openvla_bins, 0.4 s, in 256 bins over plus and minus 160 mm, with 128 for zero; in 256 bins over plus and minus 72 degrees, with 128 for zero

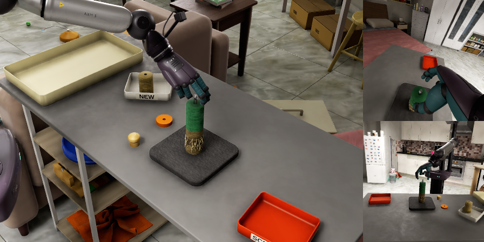R 37 -79 1193, 30 60 74, 61 48 -63, 67, tips 15 6 125, 24 88 126, 6 88 126, -10 40 66, -21 39 60. Base. Camera 889, 0 -80 -60

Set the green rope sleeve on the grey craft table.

128 131 130 128 128 128 178 128 128 128 128 128 128 128 128 128 128 128 128 128 128 128 128 128 128
